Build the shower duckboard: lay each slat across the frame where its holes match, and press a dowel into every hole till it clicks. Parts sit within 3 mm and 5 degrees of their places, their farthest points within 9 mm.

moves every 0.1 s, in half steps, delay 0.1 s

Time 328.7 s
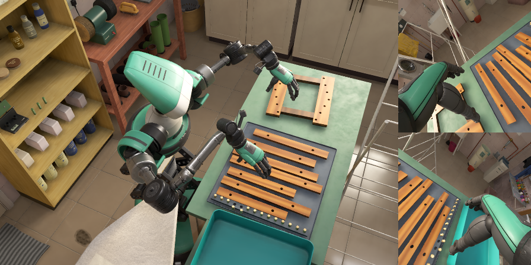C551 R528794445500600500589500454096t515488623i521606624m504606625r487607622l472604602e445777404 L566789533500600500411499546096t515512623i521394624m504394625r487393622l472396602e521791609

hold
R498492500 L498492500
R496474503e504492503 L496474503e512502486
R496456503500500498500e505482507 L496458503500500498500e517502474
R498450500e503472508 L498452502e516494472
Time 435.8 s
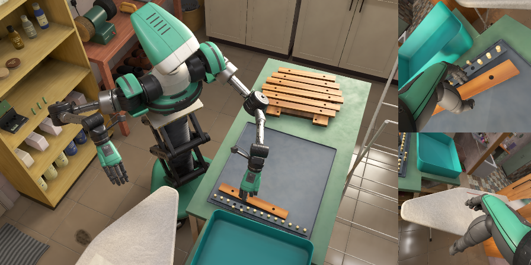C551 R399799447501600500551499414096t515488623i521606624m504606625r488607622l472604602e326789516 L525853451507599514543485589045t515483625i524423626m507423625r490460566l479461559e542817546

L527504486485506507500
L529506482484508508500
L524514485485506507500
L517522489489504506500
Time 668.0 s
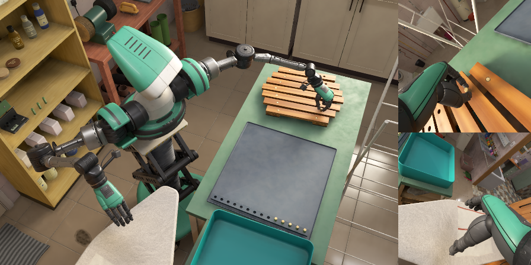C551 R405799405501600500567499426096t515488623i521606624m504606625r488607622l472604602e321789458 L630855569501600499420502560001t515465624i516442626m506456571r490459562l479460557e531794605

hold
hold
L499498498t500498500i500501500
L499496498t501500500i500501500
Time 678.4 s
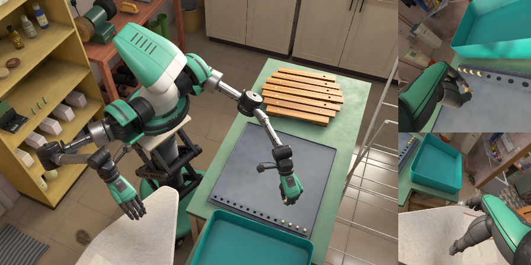C551 R422799415501600500572500431096t515488623i521606624m504606625r488607622l472604602e337789463 L569845441500600500462500592001t515466624i516442625m507456571r490460563l478461557e538807548

B488552543
B487555545
L499498503 B487557546
B486556546
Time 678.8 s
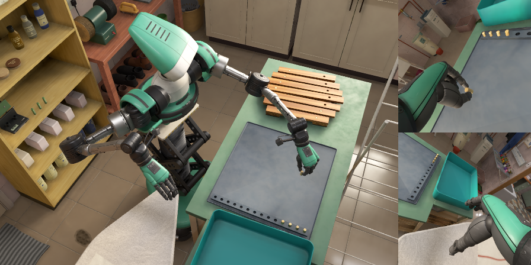C551 R451799435501600500580500440096t515488623i521606624m504606625r488607622l472604602e361789472 L593845479500600500450500587001t515466624i516442625m507456571r490460563l478461557e548807582

B487554544
B488550541
B490545537
B491538532
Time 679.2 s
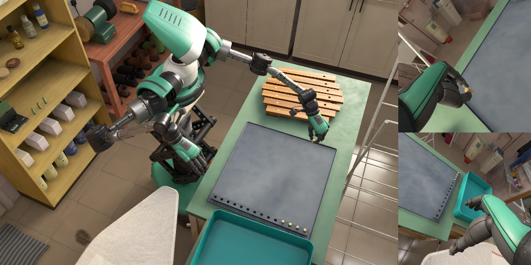C551 R476799459500600500587500451096t515488623i521606624m504606625r488607622l472604602e381789483 L611845521500600500440500580001t515466624i516442625m507456571r490460563l478461557e554807616

B493531525
B495522518
B498513510
hold
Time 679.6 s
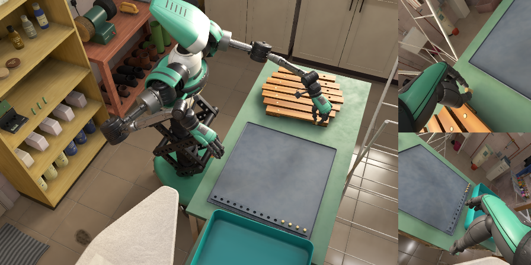C551 R488799473500600500590499457096t515488623i521606624m504606625r488607622l472604602e390789490 L619845544500600499435500576001t515466624i516442625m507456571r490460563l478461557e555807632

hold
hold
hold
Lt501497499i500501499m500500499
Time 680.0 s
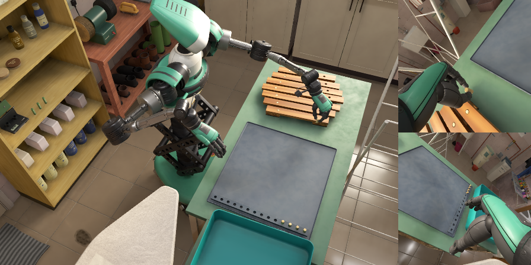C551 R488799472501600500590500457096t515488623i521606624m504606625r488607622l472604602e390789489 L619845544500600500434500576001t515466624i516442625m507456571r490460563l478461557e555807631

hold
hold
hold
L505498512500498500500
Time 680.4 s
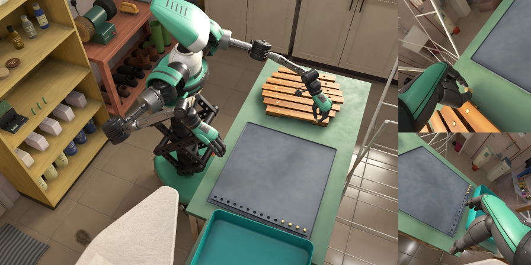C551 R488799473501600500590499457096t515488623i521606624m504606625r488607622l472604602e390789490 L619845544500600500434500575001t516465624i516441625m507456570r490460563l478461557e555807632

L515496529500496500500
L525496548500492500500
L532494561498490500500
L539492575498488500500
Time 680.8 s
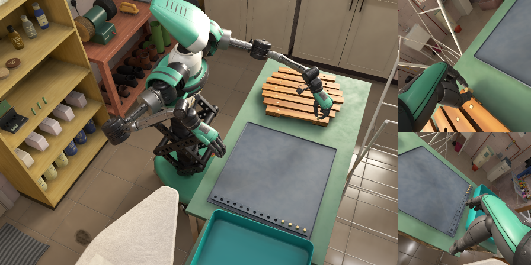C551 R488799473501600500590499457096t515488623i521606624m504606625r488607622l472604602e390789490 L622845551500600500431500573001t516465624i516441625m507456570r490460563l478461557e556808637

L542492582500486500500
L544492586500484500500
L542492584498486500500
L537498575498488500500
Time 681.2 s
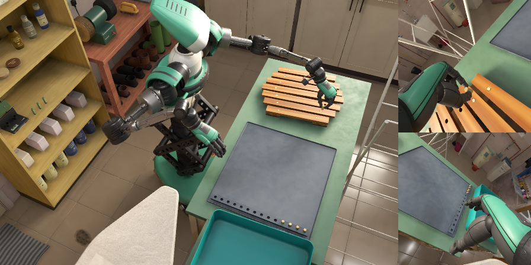C551 R488799473501600500590499457096t515488623i521606624m504606625r488607622l472604602e390789490 L631843568500600499424501565001t516465624i516441625m507456570r490460563l478461557e556808647

L532504561500490500500e501494530
L522512538
L510516517500496500500
L500514504500498500500
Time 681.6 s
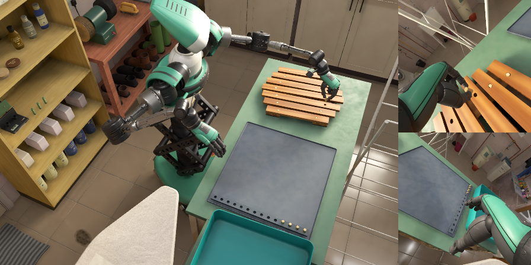C551 R488799473501600500590499457096t515488623i521606624m504606625r488607622l472604602e390789490 L637845579500600498421501561001t516465624i516441625m507456570r490460563l478461557e556808652

hold
hold
hold
L500514500
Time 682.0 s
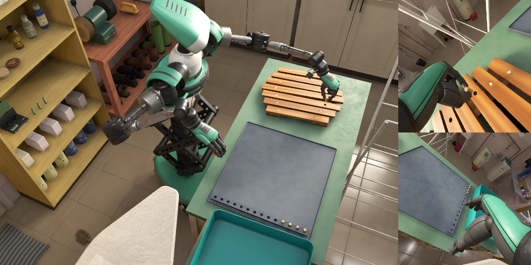C551 R488799473501600500590499457096t515488623i521606624m504606625r488607622l472604602e390789490 L637846580500600498420501560001t516465624i516441625m507456570r490460563l478461557e556808652

L502528500502500498500
L502532502
L500526500
L500518500
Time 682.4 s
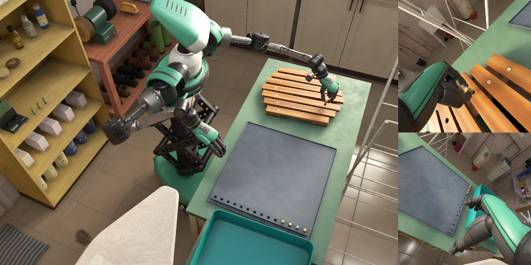C551 R488799473501600500590500457096t515488623i521606624m504606625r488607622l472604602e390789490 L637852580501600499420501560001t516465624i516441625m507456570r490460563l478461557e556810652

L500512500
L500508500
hold
hold
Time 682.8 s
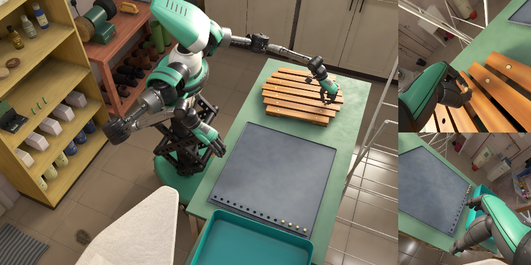C551 R488799473501600500590499457096t515488623i521606624m504606625r488607622l472604602e390789490 L637854580501600499420501560001t516465624i516441625m507456570r490460563l478461557e555811651

hold
L500504502
L500508504
L501508508
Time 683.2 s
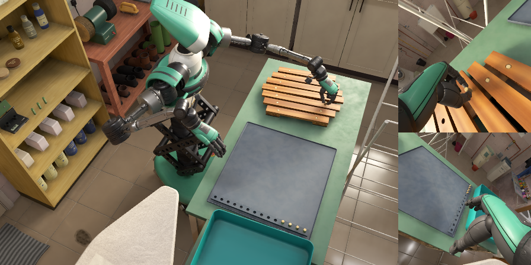C551 R488799473501600500590499457096t515488623i521606624m504606625r488607622l472604602e390789490 L638855580501600499420501560001t516465624i516441625m507456570r490460563l478461557e555812652

L503502508
L503500506
hold
L500502500
